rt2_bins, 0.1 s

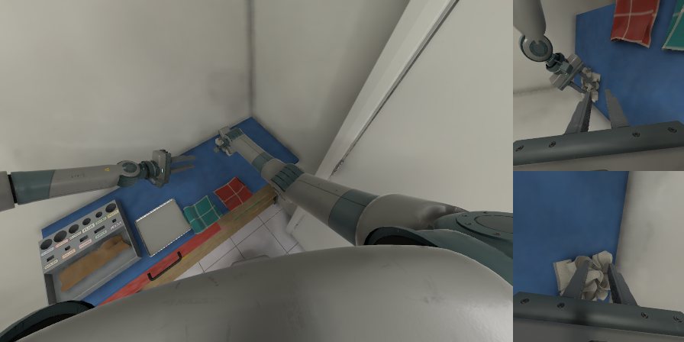R 819 30 823, 61 25 -75, 70 28 66, 40. L 637 175 937, 48 -65 -59, -48 37 -80, 30. Base. Head -12 58. Camera 124 -12 1607, 51 -11 -85, -21 -98 0

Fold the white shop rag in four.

0 129 128 126 128 128 128 176 128 128 128 128 128 128 196 128 128 128 128 128
